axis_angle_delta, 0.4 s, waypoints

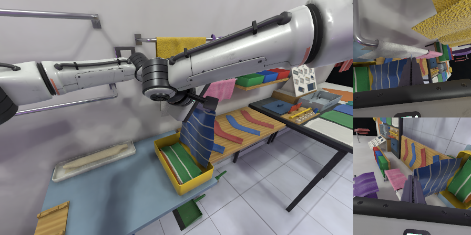R 568 -108 365, 64 -54 -54, -27 51 -82, 2. L 739 -19 366, 72 -46 -51, 26 -51 82, 2. Base. Head 0 32. Camera 160 0 576, 85 0 -53, 0 -100 0

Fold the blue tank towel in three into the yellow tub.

right position: -1.2 1.7 -1.7; rotation: -0.01 1.00 -0.02 0.5; gripper: 0.0
left position: -1.2 1.7 -1.8; rotation: 0.75 0.66 -0.06 0.7; gripper: 0.0
base: 0.0 0.0 0.0
